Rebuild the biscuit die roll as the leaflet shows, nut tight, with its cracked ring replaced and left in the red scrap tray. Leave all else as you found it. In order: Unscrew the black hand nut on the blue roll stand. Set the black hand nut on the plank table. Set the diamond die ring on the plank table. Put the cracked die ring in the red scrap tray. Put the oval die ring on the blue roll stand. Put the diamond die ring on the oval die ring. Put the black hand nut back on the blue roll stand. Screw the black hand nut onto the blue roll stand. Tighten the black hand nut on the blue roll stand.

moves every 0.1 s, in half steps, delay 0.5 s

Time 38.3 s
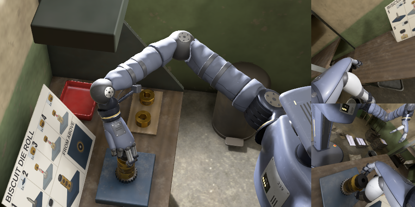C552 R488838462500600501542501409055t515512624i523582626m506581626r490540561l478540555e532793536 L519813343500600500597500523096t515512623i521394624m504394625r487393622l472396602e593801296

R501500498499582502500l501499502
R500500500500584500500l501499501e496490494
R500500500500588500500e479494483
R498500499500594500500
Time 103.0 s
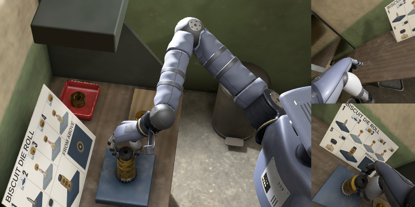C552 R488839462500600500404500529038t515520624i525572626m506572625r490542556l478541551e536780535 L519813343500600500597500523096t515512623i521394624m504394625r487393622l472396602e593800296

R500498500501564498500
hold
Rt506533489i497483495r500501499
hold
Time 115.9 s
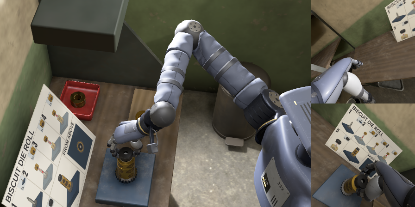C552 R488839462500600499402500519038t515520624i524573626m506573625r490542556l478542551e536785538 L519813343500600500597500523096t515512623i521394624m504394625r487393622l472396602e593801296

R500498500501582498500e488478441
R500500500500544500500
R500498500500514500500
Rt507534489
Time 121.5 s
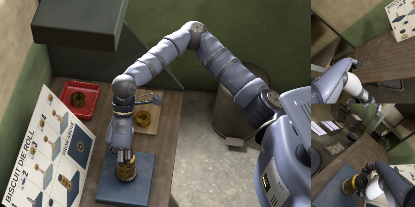C552 R488839462500600501490501400038t515521624i525574625m506574625r490540559l479539554e540792544 L519813343500600500597500523096t515512623i521394624m504394625r487393622l472396602e593801296

R498500499500588500500r500501499l500501499
R498500499500594500500
R497500501500602500500
R497500501501602503500
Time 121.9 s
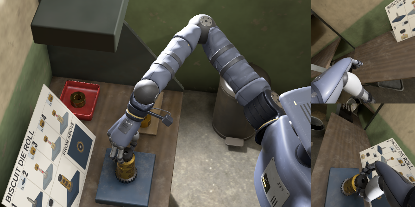C552 R488839462500600500428500431038t516520624i524573625m506573625r490541557l478541552e547789548 L519813343500600500597500523096t515512623i521394624m504394625r487393622l472396602e593801296

R497500501502596501500
R497500501500586500500e458462419
R499500502500576500500
R499498502500568500500
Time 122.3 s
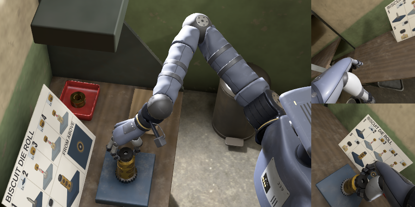C552 R488839462500600500400500490038t515520624i524573625m506573625r490542556l478542551e542782542 L519813343500600500597500523096t515512623i521394624m504394625r487393622l472396602e593801296

R499500502501560498500
R501500503501554498500
R501498503501550498500
R501498503500538500500t508532490i498486496r500501500e489494469
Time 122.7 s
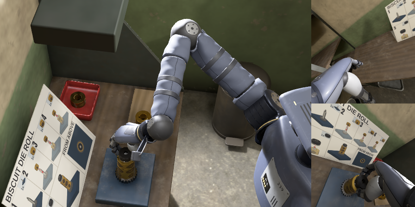C552 R488839462499600500416500554038t513519624i524572625m506572625r490542556l478542551e532773526 L519813343500600500597500523096t515512623i521394624m504394625r487393622l472396602e593801296

R502498501500520500500
Rt512532491
hold
Rt513533490
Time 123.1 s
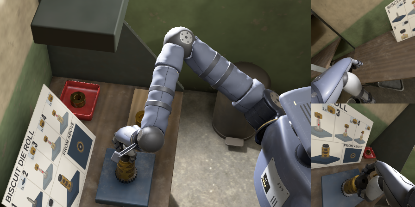C552 R488839462499600500445499584038t511519624i524571625m506573625r490542556l478542551e527771515 L519813343500600500597500523096t515512623i521394624m504394625r487393622l472396602e593801296

R501498503501512498500
R501498503500530500500
R502498501500534500500
R502498501500522500500t513533490i497486496
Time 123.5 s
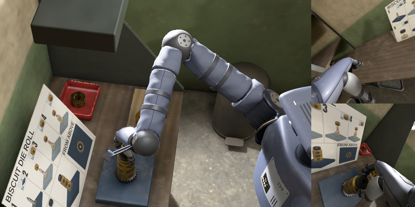C552 R488839462499600500456499590038t509519624i525571625m506573626r490543556l478542551e526771511 L519813343500600500597500523096t515512623i521394624m504394625r487393622l472396602e593801296

hold
hold
R502498501500522500500t515533490
R502498501500538500500e496492474
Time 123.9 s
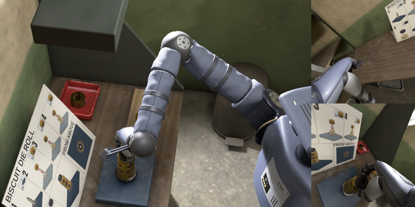C552 R488839462499600501467499594038t510519624i525571625m506573626r490543556l478542551e525771510 L519813343500600500597500523096t515512623i521394624m504394625r487393622l472396602e593801296

R502498501500530500500
R504498502500514500500
hold
Rt515533489i496486496
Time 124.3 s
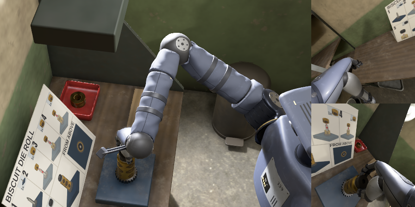C552 R488839462499600500473499596038t510519624i525571625m506573626r490543556l478542551e524771509 L519813343500600500597500523096t515512623i521394624m504394625r487393622l472396602e593801296

Rt512525494i497489498m499488496
Rt504509499i499496499m500496499
R504498502501502498500t500499500i500501500m500501500
Rt500498500i500502500m500502500
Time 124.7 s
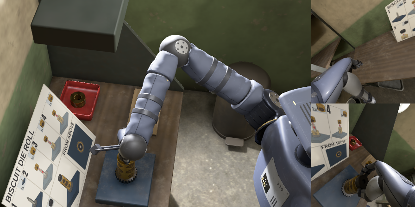C552 R488840462499600500488499599037t512519624i525571625m506573626r490543556l478542551e524770506 L519813343500600500597500523096t515512623i521394624m504394625r487393622l472396602e593801296

R500496500500500500500t500498500i500503500m500503500
R500474500500502500500t500497500i500504500m500504500
R503446499t502490500i499511500m500511500r500498504l501498502e521462496
R513418501t503484500i499518500m500518500r500499504l500499503e539436495
R529400504500496500500t503481500i499521500m500520499r500498507l500498506e557422498
R554406510500492500500m500512499l500499503e565430516
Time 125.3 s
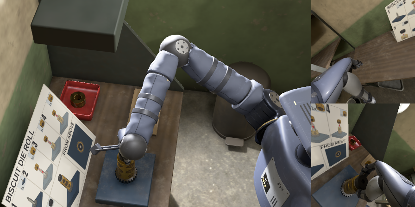C552 R488839462500600501488499599041t511517624i525573625m506574626r490543556l478542551e524770505 L519813343500600500597500523096t515512623i521394624m504394625r487393622l472396602e593801296

R574424514500488500500t501494500r500499505e572436526
R568448514500490500500m500501500r500500502l501500502e559454525
R550466510500492500500r500500502e539474521
R526484505
